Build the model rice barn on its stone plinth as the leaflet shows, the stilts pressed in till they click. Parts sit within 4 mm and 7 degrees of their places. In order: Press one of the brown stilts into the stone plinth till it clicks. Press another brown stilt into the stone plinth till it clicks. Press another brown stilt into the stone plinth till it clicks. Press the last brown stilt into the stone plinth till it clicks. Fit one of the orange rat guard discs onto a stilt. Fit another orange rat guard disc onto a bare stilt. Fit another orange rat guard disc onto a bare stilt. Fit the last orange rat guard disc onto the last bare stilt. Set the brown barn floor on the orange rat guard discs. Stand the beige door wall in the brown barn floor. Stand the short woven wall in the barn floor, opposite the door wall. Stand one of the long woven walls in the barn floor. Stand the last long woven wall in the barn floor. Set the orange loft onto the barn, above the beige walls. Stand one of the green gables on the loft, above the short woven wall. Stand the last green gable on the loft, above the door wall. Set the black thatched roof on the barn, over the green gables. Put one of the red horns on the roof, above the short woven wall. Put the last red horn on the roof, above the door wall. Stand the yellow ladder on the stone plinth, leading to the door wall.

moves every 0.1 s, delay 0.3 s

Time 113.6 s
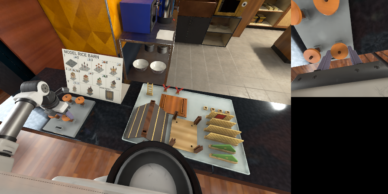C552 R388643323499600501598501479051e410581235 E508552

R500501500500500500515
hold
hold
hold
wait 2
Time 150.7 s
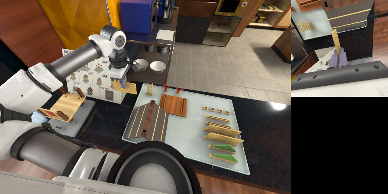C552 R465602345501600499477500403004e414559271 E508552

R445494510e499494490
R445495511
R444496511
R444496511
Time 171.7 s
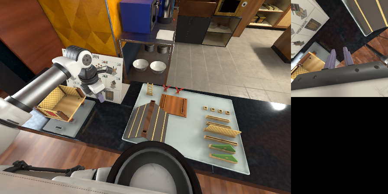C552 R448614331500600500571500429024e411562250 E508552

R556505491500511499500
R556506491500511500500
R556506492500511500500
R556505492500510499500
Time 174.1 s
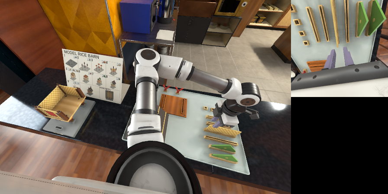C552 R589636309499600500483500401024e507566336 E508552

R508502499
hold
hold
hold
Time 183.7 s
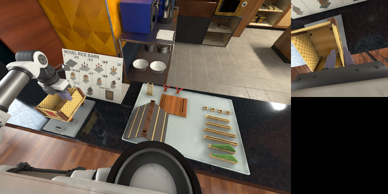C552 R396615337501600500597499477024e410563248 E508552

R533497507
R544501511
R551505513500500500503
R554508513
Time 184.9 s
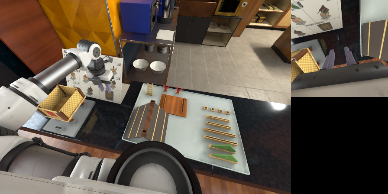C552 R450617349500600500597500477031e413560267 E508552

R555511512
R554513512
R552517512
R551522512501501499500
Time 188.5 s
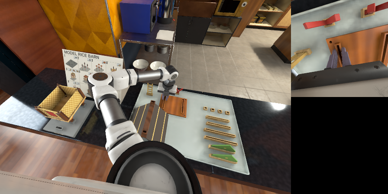C552 R531659367500600499597500475014e454581325 E508552

R500466500
R501465500
R501466500
R500466500
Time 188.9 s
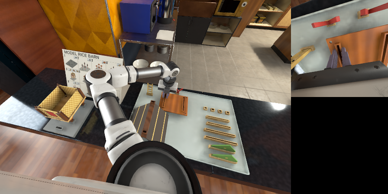C552 R530650367500600499597500475014e453575324 E508552

R499466500
R499466500500499499500
R497466500
R489468497499497499500
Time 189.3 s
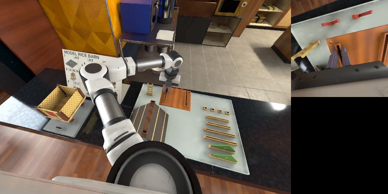C552 R531635367500600500597500475014e453567323 E508552

R478471495499494500500
R465479492500490500500
R454485489500487500500e466494471
R448489487500485500500e464496466
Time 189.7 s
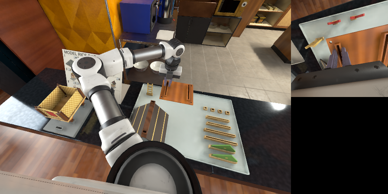C552 R527621366501600499598499478014e449560320 E508552

R447490487499485500500e466496464
R448491487499485500500
R448492487500485500500
R447492487500485500500
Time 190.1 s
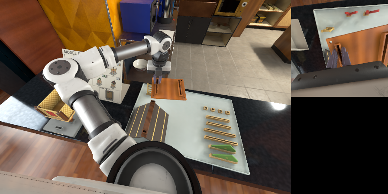C552 R508614361500600500600500498014e434557305 E508552

R447491487499485500500
R447491487499485500500
R447491488500485500500
R447491487500485500500
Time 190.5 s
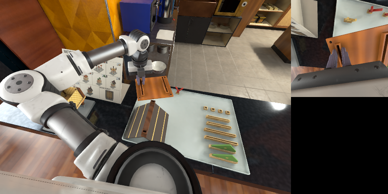C552 R485610356501600500598500520014e422555288 E508552

R448491487500485500500
R448492487500485500500e489502465
R447494487499485500500
R446496487499485500500
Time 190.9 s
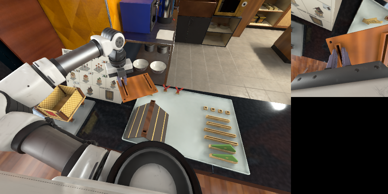C552 R462607350501600500591500541014e416553271 E508552

R446498487500485500500
R447498487500485500500
R447499487500485500500
R447499487500485500500
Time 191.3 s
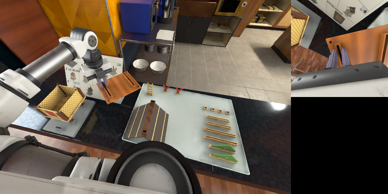C552 R440605345501600499580500561014e413554258 E508552

R447499486500485500500
R447498486500485500500
R447498487500485501500
R447499487500485501500
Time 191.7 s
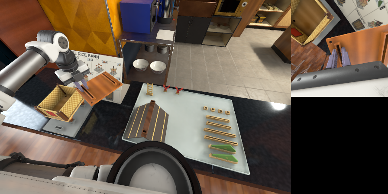C552 R417604339501600499564500577014e412555249 E508552

R447499487500485500500
R447499486500485500500
R449500487500485500500
R456504489500487501500
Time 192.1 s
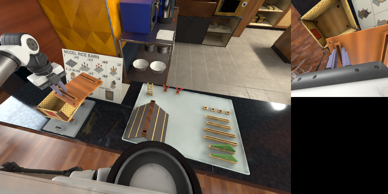C552 R394604333501600500545500589014e412555246 E508552

R465509492500490501500
R479514496501494500500
R490517498
R497512499500499500500
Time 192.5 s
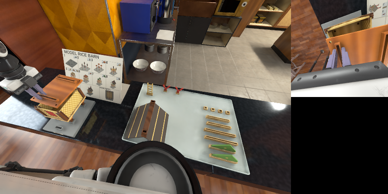C552 R374605328501600499526500597014e412557248 E508552

hold
hold
R500499500
R500500500
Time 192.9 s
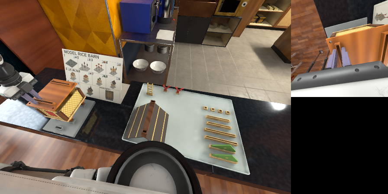C552 R370611327501600500521500598014e411559248 E508552

R500503500500501500500
R500507500
R500509500
R500509500
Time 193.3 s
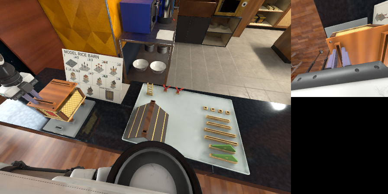C552 R369611327501600499522500598014e411560248 E508552

R500508500
R500508500
R500508500
R500508500
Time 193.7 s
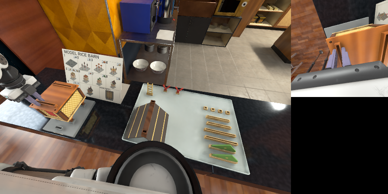C552 R369615327501600499522500597014e411561248 E508552

R500505500
hold
hold
hold
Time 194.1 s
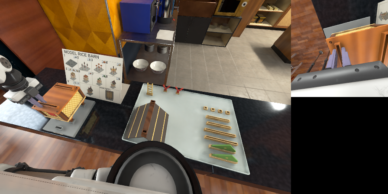C552 R369618327501600500522500597014e410563248 E508552

hold
hold
R500501500500500500519
hold
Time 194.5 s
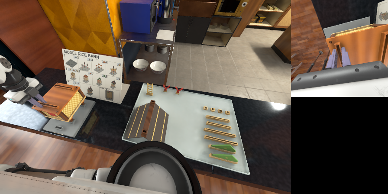C552 R369618327501600500522500597014e410563248 E508552

hold
hold
hold
R500501500
R500499500
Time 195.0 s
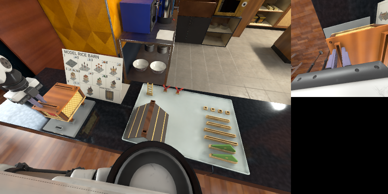C552 R369618327501600500522500597028e410563248 E508552

R501490500500501500500
R504479501500502500500
R513476502500505500500
R524479504500509500500e501493495
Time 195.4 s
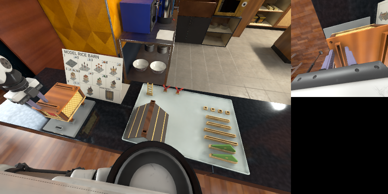C552 R369618327501600500523500597033e411562247 E508552

R536488506500514500500
R544496507500517500500
R548499507500519499500
R550500508500519499500
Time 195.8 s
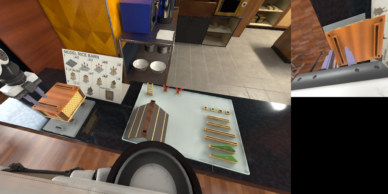C552 R377609328501600500532500595033e411559245 E508552

R550500507500519500500
R550501506500519500497
R551503504500519499500
R552505502500519499500
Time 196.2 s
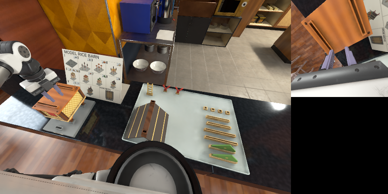C552 R398608331500600500557500582033e411558243 E508552

R553506501500519500495
R553506501499519500495
R553506501499519499500
R553506500500519499500
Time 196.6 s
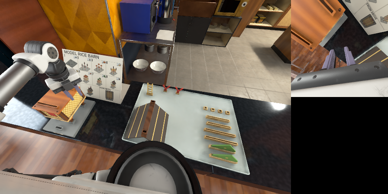C552 R420610333500600500578500563028e411558244 E508552

R553506498500519499500
R553505497500519500500e500505519
R552506496500519500500
R552506496500519499500
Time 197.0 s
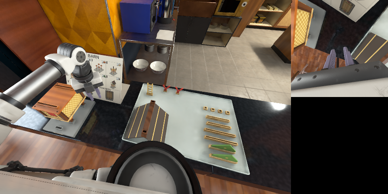C552 R442612333500600499593501538025e411558250 E508552

R552505495500519499500
R552506493500519500500
R552506492500519500500
R552506491500519499500
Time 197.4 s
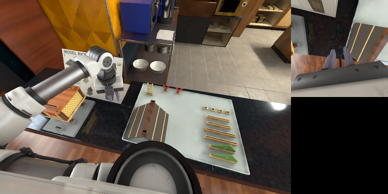C552 R465614331500600499599501510025e412559260 E508552

R552505490500519499500
R551506489500519499500
R551506489500519499500
R551506488500519500500
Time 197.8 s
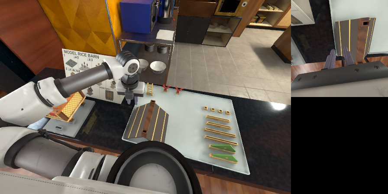C552 R487617327499600500598501482025e416558276 E508552

R550505487500519500500e527501547
R550506486500519499500
R549506485500519499500
R548506484500519500500
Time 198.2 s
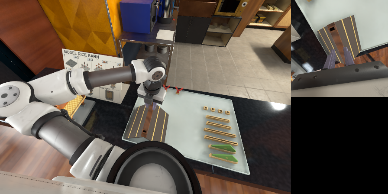C552 R509620322499600500589501455025e426558296 E508552

R547506483500519500500
R547506483499519499500
R547507483500519499500
R546508483500519500500
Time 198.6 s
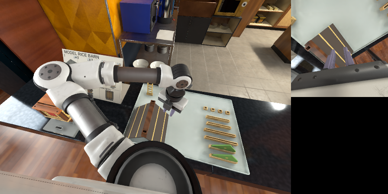C552 R529622316499600500573501431025e443558314 E508552

R545508482500519500500
R544508481500519499500e553508523
R543508480500519499500e553509519
R542508480500519500500e554507515
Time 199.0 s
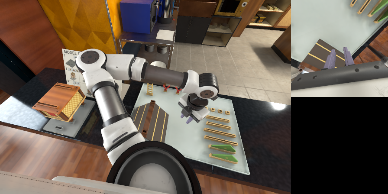C552 R549625309499600500550500414025e465558328 E508552

R541508480500518500500
R541508480500518499500
R540509480500519499500
R539509479500519499500
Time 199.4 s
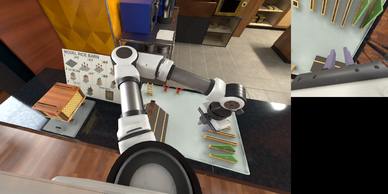C552 R568629300499600500524500403025e488561335 E508552

R538509479500519500500
R536509480500518500500
R530507483500515499500
R522505487500512499500
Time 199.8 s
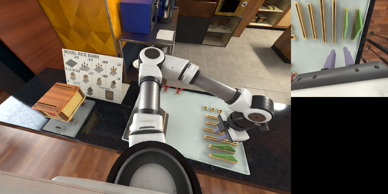C552 R585632292500600500496500400025e510564336 E508552

R512503493
R504501498500502500500
hold
R500500500
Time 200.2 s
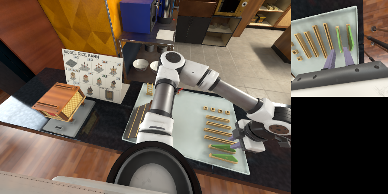C552 R596635285500600500476500403025e522566334 E508552

R500501500
R498509501
R495518502
R496524502499500500500
R498526501
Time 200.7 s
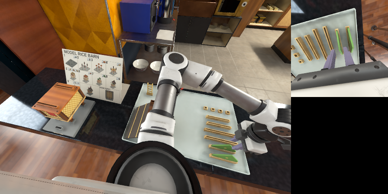C552 R597636285500600500475500403025e522567334 E508552

R499523500
R500516500
R500508500
R500503500
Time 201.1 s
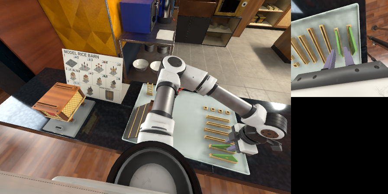C552 R595646286500600499475499403025e521572335 E508552

hold
R500500500500500500475
hold
hold
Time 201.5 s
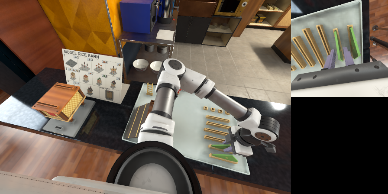C552 R595649286500600499475499403025e522573335 E508552

hold
hold
hold
hold
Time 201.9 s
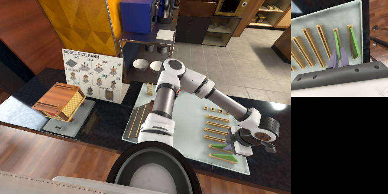C552 R595649286500600499475499403006e522573335 E508552

hold
R500491500
R499481501
R495472503
R488467506e482485503
R476466512e468486505
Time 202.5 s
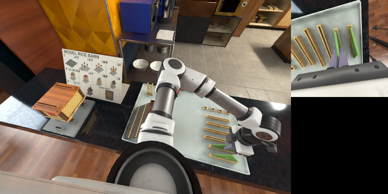C552 R595645286500600499475499403005e521571335 E508552

R465469518e455486505
R458472521e446485503
R455473521
R454474522
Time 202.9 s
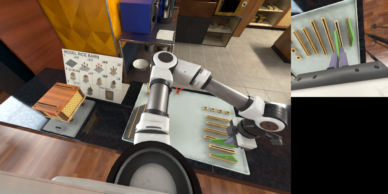C552 R586632291500600500475500403005e508565336 E508552

R454475522500499500500
R454475522
R454475522
R453476522500500501500
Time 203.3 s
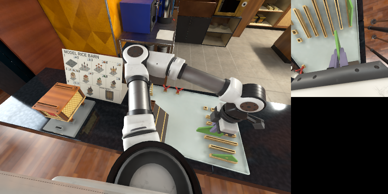C552 R566621300501600500476500403005e482559334 E508552

R452478521e445502475
R451483521e446508472
R449489522e449512468
R448493523
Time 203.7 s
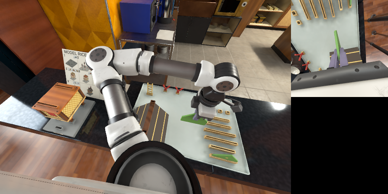C552 R546610309501600500476500403005e457558325 E508552

R447494522e453502457
R447494522e457494453
R447494521500499501500e463496454
R447495521e468491452
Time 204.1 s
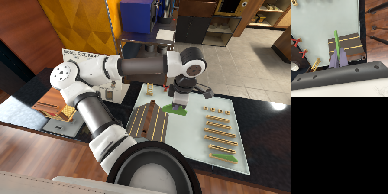C552 R524606318501600500476500403005e435562308 E508552

R447495520e473494454
R447494519e479493457
R446494519e483490458
R446495519e486495463
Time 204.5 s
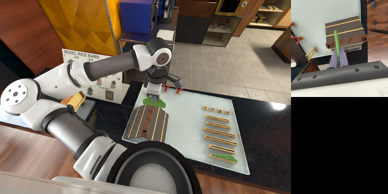C552 R501604327500600499477499403005e421560288 E508552

R446495518e489502470
R446495517e493492471
R446494516e495489473
R446494515501499501500
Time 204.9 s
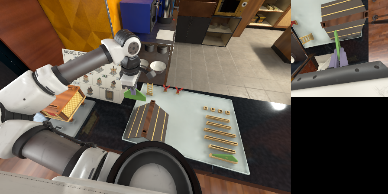C552 R478602334501600499477500403005e415558272 E508552

R446495515
R445495515e499494487
R445494514e502485490
R445493513e501491493
